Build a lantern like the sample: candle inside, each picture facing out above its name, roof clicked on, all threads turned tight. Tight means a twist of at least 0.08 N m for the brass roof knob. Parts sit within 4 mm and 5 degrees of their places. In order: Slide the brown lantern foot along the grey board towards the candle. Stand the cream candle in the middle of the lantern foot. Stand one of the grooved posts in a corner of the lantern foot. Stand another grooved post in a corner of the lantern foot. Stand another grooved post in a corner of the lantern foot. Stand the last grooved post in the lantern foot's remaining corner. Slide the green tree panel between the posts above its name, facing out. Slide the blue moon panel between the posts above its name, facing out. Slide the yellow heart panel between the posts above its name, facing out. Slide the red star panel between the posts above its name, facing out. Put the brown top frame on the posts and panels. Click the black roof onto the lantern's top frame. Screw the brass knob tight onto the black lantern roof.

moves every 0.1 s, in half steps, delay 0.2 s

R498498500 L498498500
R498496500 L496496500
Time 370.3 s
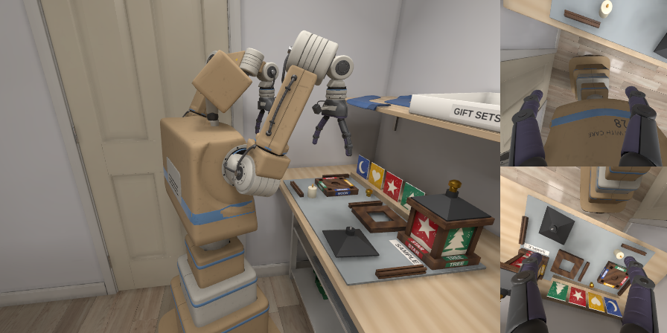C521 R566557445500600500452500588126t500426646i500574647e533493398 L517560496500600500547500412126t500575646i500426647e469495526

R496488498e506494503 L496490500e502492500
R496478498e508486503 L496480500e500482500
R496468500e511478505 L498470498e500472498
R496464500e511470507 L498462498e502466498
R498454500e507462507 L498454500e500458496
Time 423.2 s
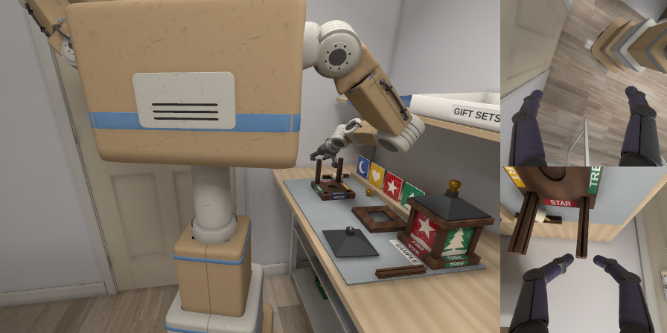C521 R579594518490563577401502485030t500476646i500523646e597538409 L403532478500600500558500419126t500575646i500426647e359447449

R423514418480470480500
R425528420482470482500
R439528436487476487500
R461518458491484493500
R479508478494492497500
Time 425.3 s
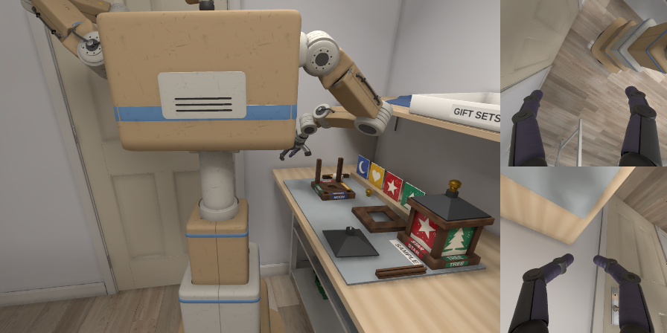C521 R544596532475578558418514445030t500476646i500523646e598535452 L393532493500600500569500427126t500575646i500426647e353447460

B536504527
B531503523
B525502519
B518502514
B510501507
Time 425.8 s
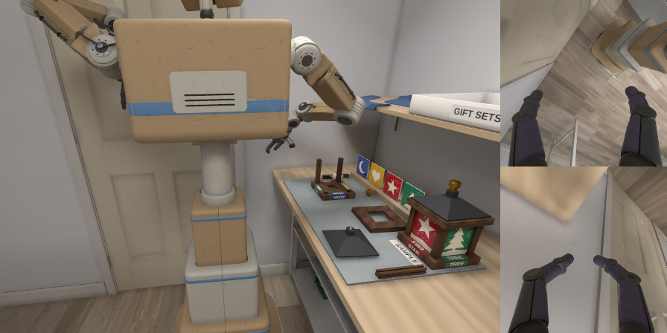C521 R529596560469578555424514437030t500476646i500523646e592535484 L383532505500600500576500435126t500575646i500426647e347447466

hold
hold
hold
hold
hold
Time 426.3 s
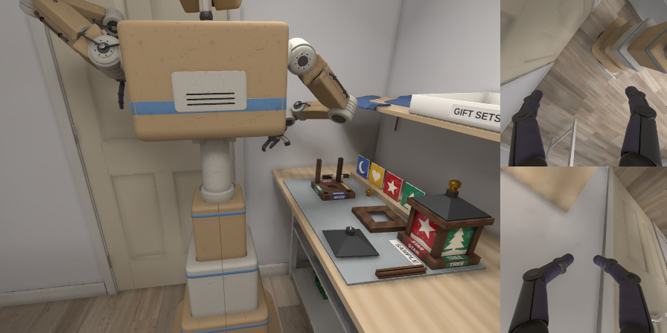C521 R524596568467578554426514434030t500476646i500523646e590535492 L380532508500600500578500438126t500575646i500426647e345447468

hold
hold
hold
R518504496499496490500
R540514494497490476500
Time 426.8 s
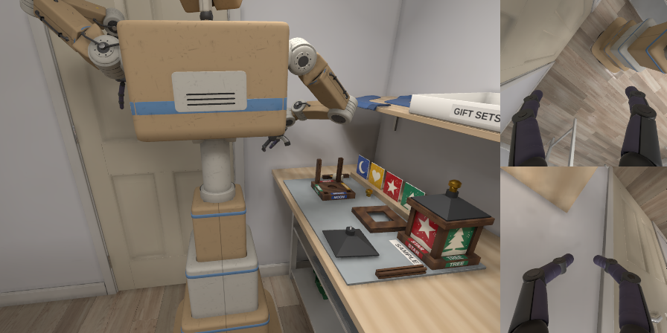C521 R524596568467578554426514434030t500476646i500523646e590535493 L380532508500600500578500438126t500575646i500426647e346447468

R569526490493484458500
R595536486490478445500
R611538484487474437500
R618538479483474435500
R624536474479474436500
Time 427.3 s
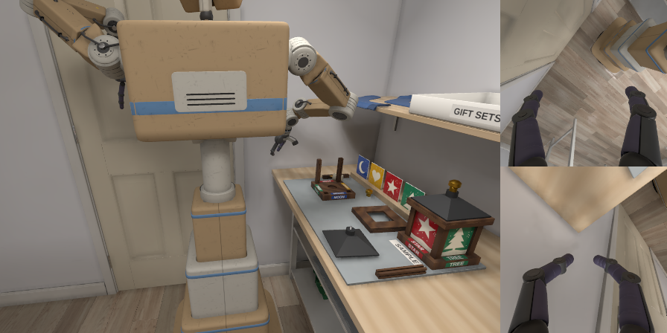C521 R534600567480585549436527428030t500476646i500523646e591532495 L380532508500600500578500438126t500575646i500426647e346447468

R624534472475476436500
R625532468469476435500
R621528465465476437500
R614522457457474440500
R601520453452474445500
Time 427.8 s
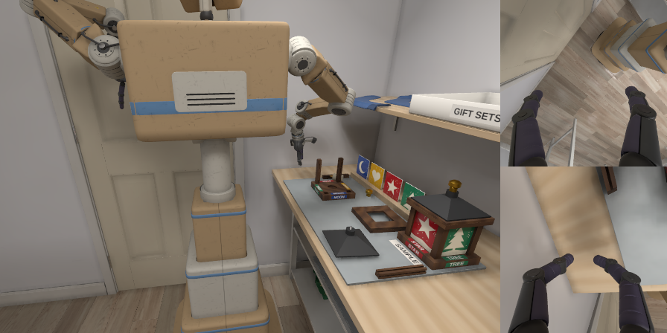C521 R567611561521592533475538411030t500476646i500523646e590529501 L380532508500600500578500438126t500575646i500426647e345447468

R576524457457478456500
R551526468466484467500
R526524481480490482500
R509518489491496493500
hold
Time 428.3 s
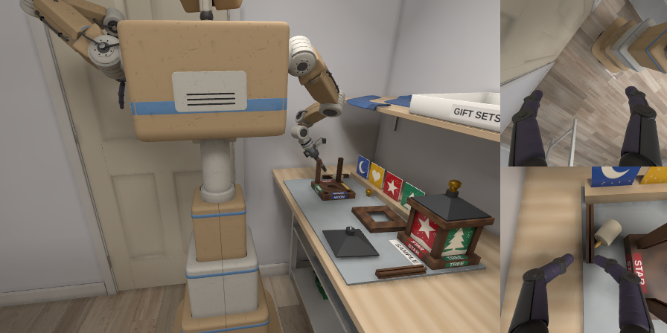C521 R593618550557582510508507401030t500476646i500523646e582531508 L380532508500600500578500438126t500575646i500426647e345447468

hold
R498498498
hold
R500498498
R502502496
R502506496
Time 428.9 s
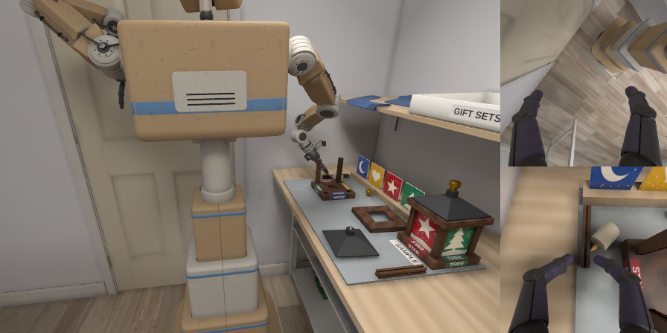C521 R595621549561579507511500401030t500476646i500523646e580533508 L380532508500600500578500438126t500575646i500426647e345447468

R501514494500502500500
R501520494
R499524494
R500524498
R500518498
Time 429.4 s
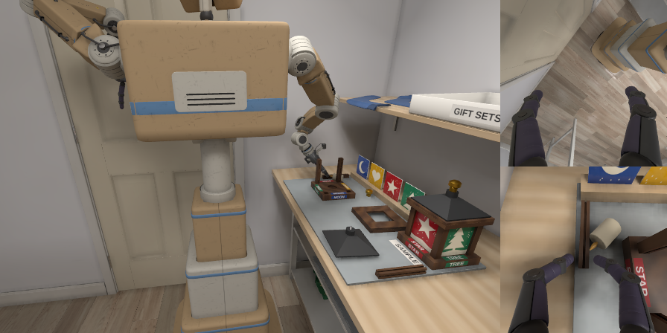C521 R596625548561579506510500400030t500476646i500523646e579534508 L380532508500600500578500438126t500575646i500426647e345447468

R500510498
hold
hold
hold
Rt500506500i500496501
hold
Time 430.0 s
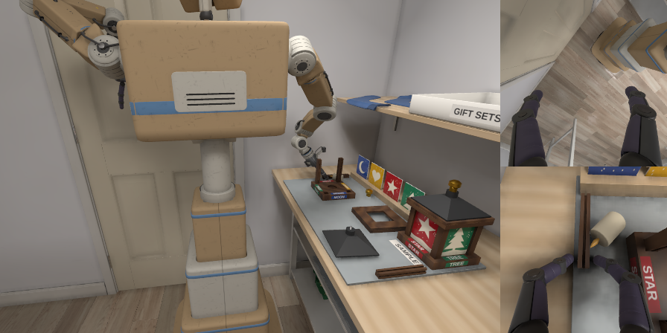C521 R596629548561579506510500401030t500476646i500523646e577535508 L380532508500600500578500438126t500575646i500426647e345447468

Rt500506500
Rt500506500i500494500
R500500500t500506500
Rt500503500i500493500
Rt500500499i500494499
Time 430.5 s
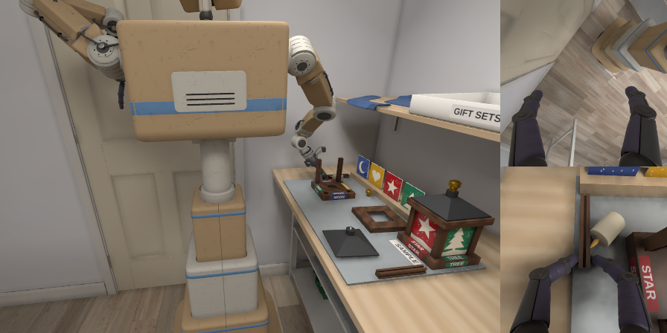C521 R596628548561579506510500401021t500484646i500521647e577535508 L380532508500600500578500438126t500575646i500426647e346447468

Ri500493499
Ri500493499
hold
Rt500510496i500486494
Rt500520491i500473487
Rt500528485i500464478
Ri500466480
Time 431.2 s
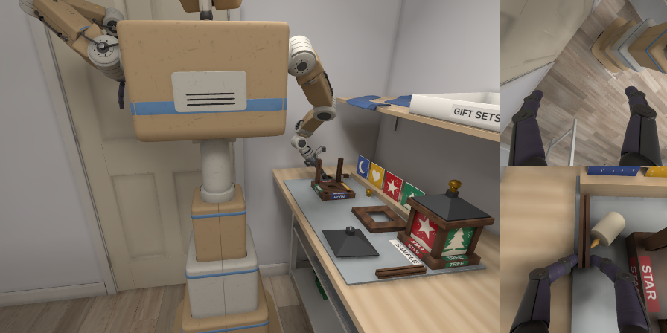C521 R596628548561579506510500401015t500484646i500516647e577535508 L380532508500600500578500438126t500575646i500426647e346447468

Rt500526486i500466480
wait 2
R500488496
R500474496502500500500
R500454502510506499500t500523488i500468482
R499440506522512500500t500517492i500476489
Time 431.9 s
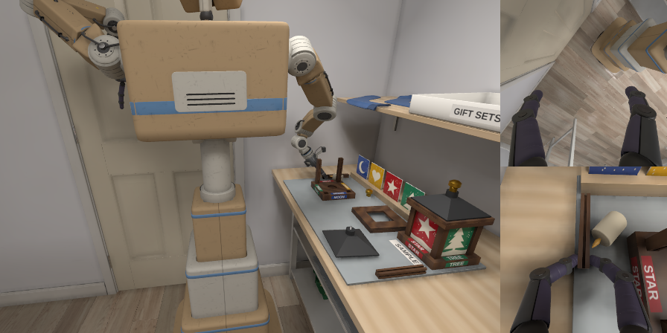C521 R596628548561579506510500401011t500486645i500514646e578535508 L380532508500600500578500438126t500575646i500426647e345447468

R497436510544524499500t500513495i500483493
R495440513564538499500t500516493i500479490
R491446511575548504500t500519491i500474487
R485448506582554511500t500521490i500471485
R478450498585558519500t500524488i500468482
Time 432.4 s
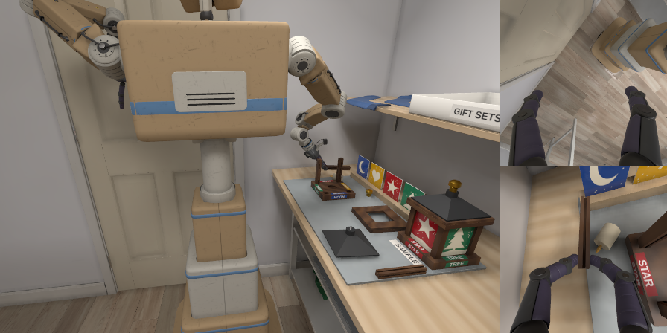C521 R595616550562576516498522402012t500486646i500514646e585532503 L380532508500600500578500438126t500575646i500426647e345447468

R475450491583558525500t500526486i500465479
R474448483580560531500t500525486e514526428
R475450477574560536500
R478454466571562541500
R481458458569566545500
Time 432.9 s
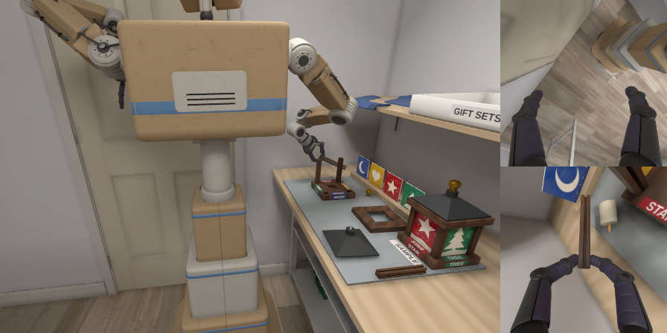C521 R590602551564567537446574460011t500487645i500514646e590537489 L380532508500600500578500438126t500575646i500426647e345447468

R491464441565568543500
R505470421558570538500
R527478400549572529500
R546484388540574520500
R559486381540576512500
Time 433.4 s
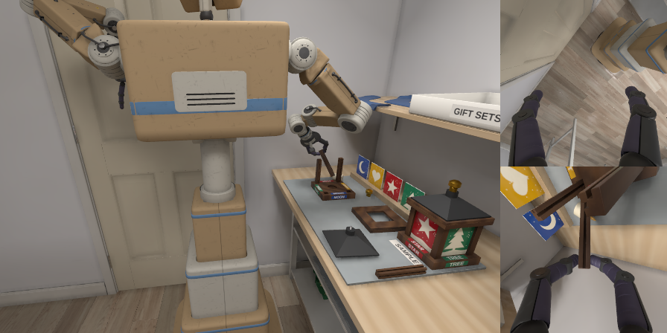C521 R587593540562568540421553532011t500487645i500514646e594538470 L380532508500600500578500438126t500575646i500426647e346447468

R566486384539574506500
R562486391540572502500
R552488402540566500500
R532498428530550497500
R517508452520532498500
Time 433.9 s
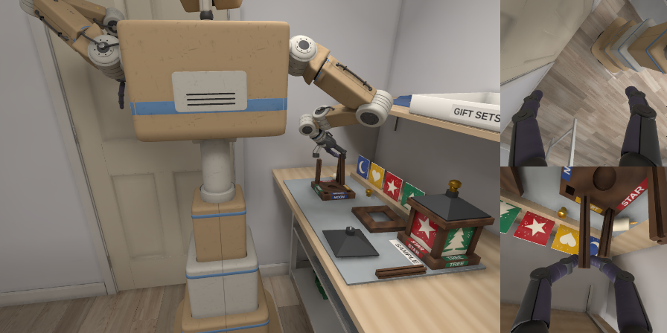C521 R602589509574565519463516591011t500487645i500514646e601528452 L380532508500600500578500438126t500575646i500426647e346447469

R505514475510516499500t500522489i500467482
R501514492t500516492i500475488
R500508498t500511495i500483493
hold
hold
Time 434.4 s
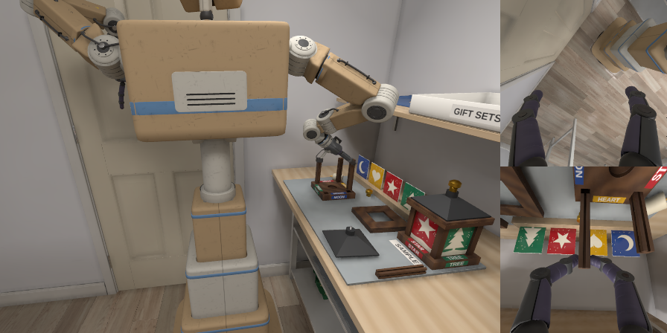C521 R607591498578562510488500599011t500487645i500515646e602525449 L380532508500600500578500438126t500575646i500426647e346447469

hold
R500500496502500502500
R500504496
R500506496502502502500
R500508498
R500508498
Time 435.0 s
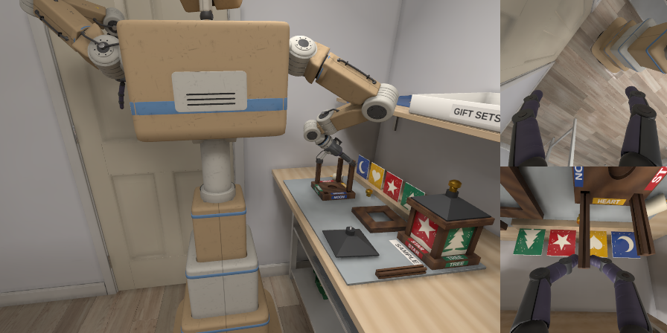C521 R607592498578562510488499599012t500486645i500515646e602524450 L380532508500600500578500438126t500575646i500426647e346447469

R500508498
R500508498
R500510498
R500510498
R500508498
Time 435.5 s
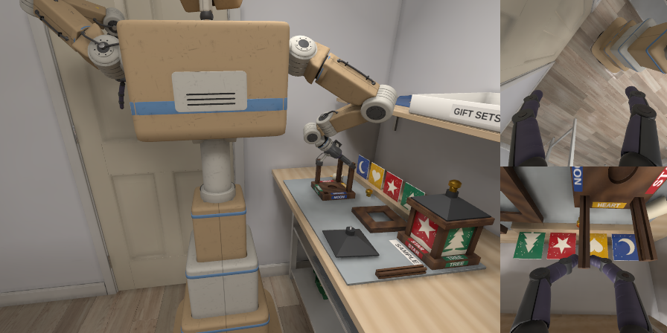C521 R607595498578562510489498599012t500486645i500515646e602525451 L380532508500600500578500438126t500575646i500426647e346447469

R500510498
R500510498
R498508498
R498504498
R500498498t500515494i500479491
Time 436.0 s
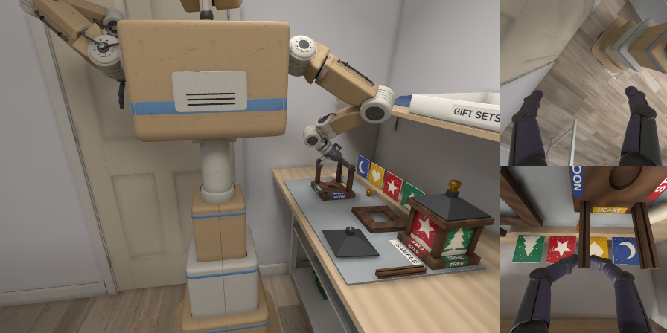C521 R607598498578562510489498599012t500486645i500515646e602526453 L380532508500600500578500438126t500575646i500426647e346447469

Rt500516493i500478489
R502498498
hold
Ri500478490
hold
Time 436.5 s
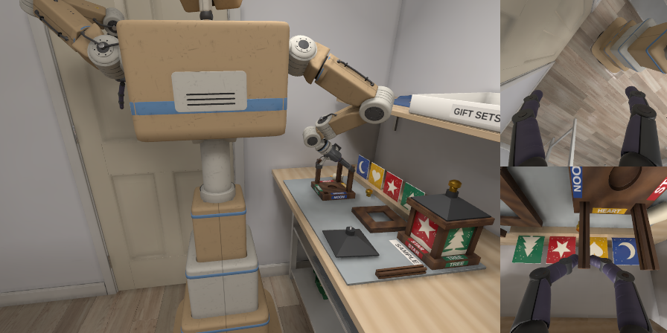C521 R607598498578562510489499599012t500486645i500514646e602526453 L380532508500600500578500438126t500575646i500426647e346447469

Rt500511496i500484494
Rt500503499i500495499
Rt500499500i500501500
Rt500497500i500503500
Rt500495500i500505500
Rt500492500i500507500
Rt500494500i500505500
Rt500497500
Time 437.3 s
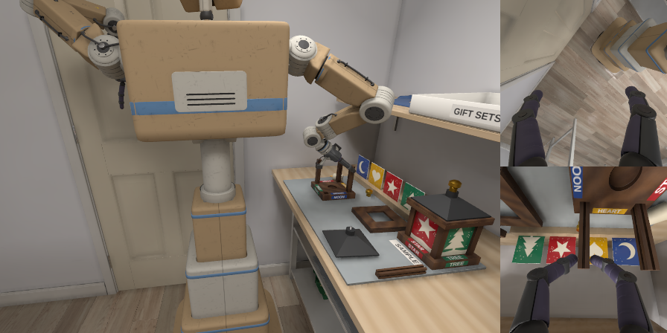C521 R607598498577563510489499599021t500481646i500519647e602526453 L380532508500600500578500438126t500575646i500426647e346447469

hold
hold
hold
hold
hold
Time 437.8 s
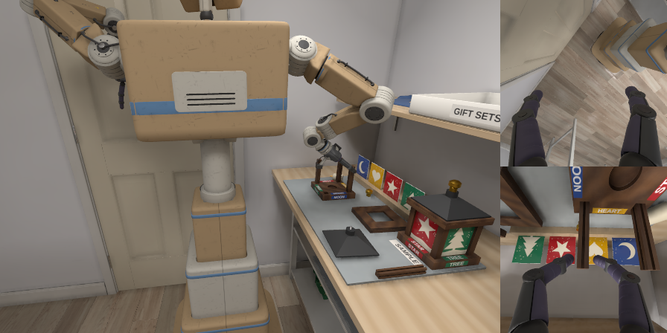C521 R607598498577563510489499599029t500477646i500523647e602526453 L380532508500600500578500438126t500575646i500426647e346447469

hold
hold
hold
hold
hold
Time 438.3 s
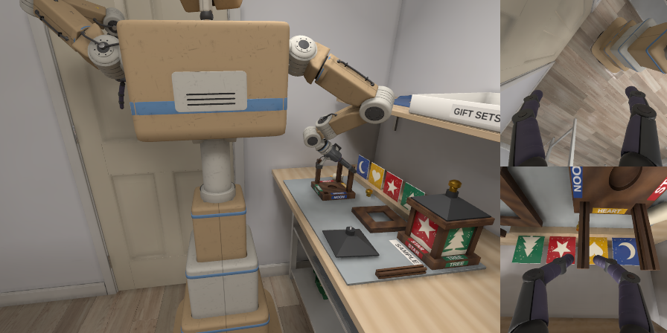C521 R607598498577563510489499599029t500477646i500523647e602526453 L380532508500600500578500438126t500575646i500426647e346447469

hold
hold
hold
hold
R498488498t500489500i500511500
R500476500t500487500i500513500
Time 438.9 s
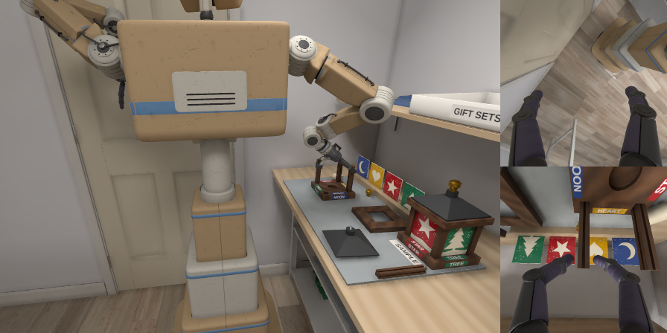C521 R607598498577563510489499599029t500477646i500523647e602526453 L380532508500600500578500438126t500575646i500426647e346447469

R503460506
R510454517
R521460546500500502500
R531474577502500504500
R536492605505504508500
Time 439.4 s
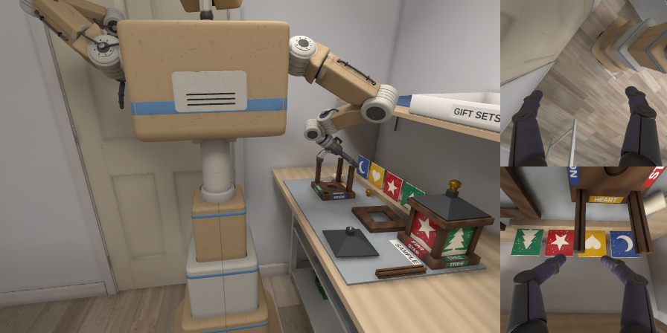C521 R608591501577563510489499599055t500464646i500535647e602525449 L380532508500600500578500438126t500575646i500426647e346447469

R535504619507510509500
R526514626507518513500
R513520617508526517500
R499532603509540523500
R485544582509552525500
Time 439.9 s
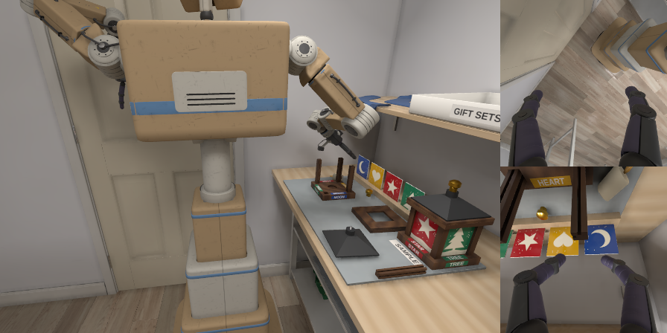C521 R616591525573568506497495600055t500464646i500536647e592540459 L380532508500600500578500438126t500575646i500426647e346447469

R469556550504558522500
R462562522498558518500
R466560502495548513500
R473554495495534509500
R485540494498516504500
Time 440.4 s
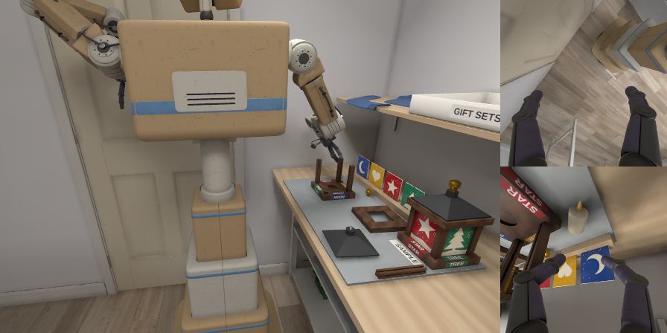C521 R610606543553581475546497589055t500464646i500536647e577548488 L380532508500600500578500438126t500575646i500426647e345447468

R494524497500506502500
R500510496
hold
hold
hold
